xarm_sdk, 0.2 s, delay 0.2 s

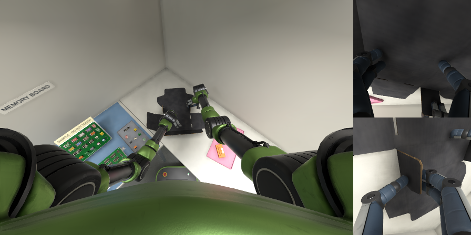R 657 -113 51, 6 46 -89, -12 88 45, 11, tips 0 -15 145, 12 13 146, -12 13 146. L 533 -4 21, 9 -32 -94, 94 33 -3, 95, tips 0 56 145, 12 -58 145, -12 -54 146. Base. Head 0 63. Camera 94 0 938, 45 0 -89, 0 -100 0
right.set_servo_cartesian([656.5, -113.0, 51.3, 153.0, 6.0, -175.4])
right.set_gripper_position(74)
right.move_thumb(0.0, -15.3, 145.2)
right.move_index(11.5, 12.6, 146.4)
right.move_middle(-11.5, 12.9, 146.3)
left.set_servo_cartesian([532.8, -3.7, 20.6, -178.4, 19.3, 110.0])
left.set_gripper_position(639)
left.move_thumb(0.0, 55.8, 145.5)
left.move_index(11.5, -57.8, 145.4)
left.move_middle(-11.5, -54.4, 146.5)
base.move(0.0, 0.0, 0.0)
head.move(-0.1, 63.0)

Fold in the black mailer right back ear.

right.set_servo_cartesian([658.4, -116.9, 47.9, 152.7, 4.0, -175.4])
right.set_gripper_position(2)
right.move_thumb(0.0, -7.4, 145.3)
right.move_index(11.5, 5.1, 146.5)
right.move_middle(-11.5, 5.4, 146.5)
left.set_servo_cartesian([529.1, -3.0, 7.4, -177.7, 19.0, 110.2])
left.set_gripper_position(627)
left.move_thumb(0.0, 55.2, 146.0)
left.move_index(11.5, -55.5, 147.0)
left.move_middle(-11.5, -54.3, 146.3)
head.move(0.1, 63.0)
